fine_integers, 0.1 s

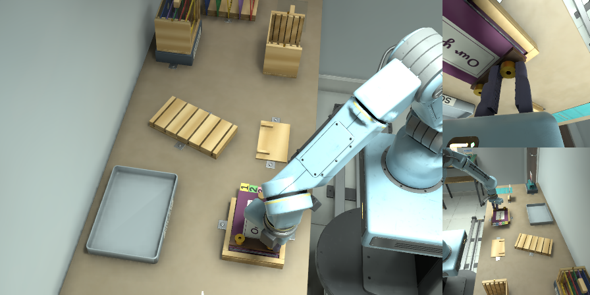R 406 330 866, 0 0 -100, -84 55 0, 20. Camera 474 866 1859, 7 -62 -78, -99 -14 3
40580,32965,86585,-14913,27642,48,1950

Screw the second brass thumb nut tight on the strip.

40907,33335,86585,-7912,30388,44,0
